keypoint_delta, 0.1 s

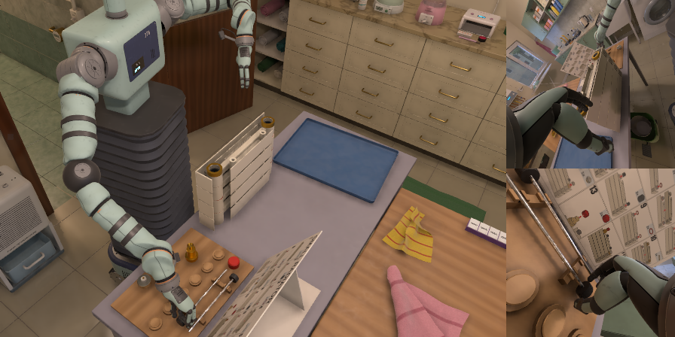R -153 1096 533, -15 96 -21, 82 0 -58, 23, tips 13 15 105, 13 64 105, 5 37 63. L -7 799 1287, 0 100 0, -16 0 99, 66, tips 13 1 104, 18 -79 106, 3 -78 106. Base. Camera 1968, 3 69 72, 100 -4 0

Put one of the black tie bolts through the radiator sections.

R500501499499500501499500500t500501500i500499500m500500500 L500500500499500505500500496t500500500i500500500 B500500500
